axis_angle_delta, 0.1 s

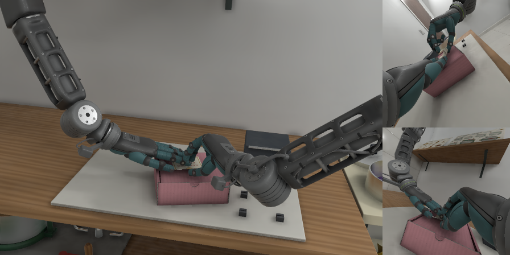R 59 81 94, 36 64 -68, 66 35 67, 17, tips 14 28 125, 23 61 126, 7 61 125, -10 40 66. L 71 184 22, 20 -21 -96, -40 88 -27, 32, tips 56 -104 74, 28 -146 93, 6 -156 99, -17 -146 96. Base. Camera -695 -105 497, 90 23 -38, 27 -96 5

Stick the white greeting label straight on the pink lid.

right position: -1.1 -0.3 0.2; rotation: -0.37 0.93 0.00 4.3; gripper: 1.5; thumb: 0.4 0.2 -0.1; index: 0.0 0.0 0.0; middle: 0.0 0.0 0.0; ring: 0.0 0.0 0.0
left position: 0.0 0.5 -0.9; rotation: 0.93 0.37 0.06 3.5; gripper: 1.8; thumb: 0.0 0.0 0.0; index: 0.0 1.1 1.2; middle: -0.1 1.1 1.2; ring: 0.0 0.1 0.1
base: 0.0 0.0 0.0
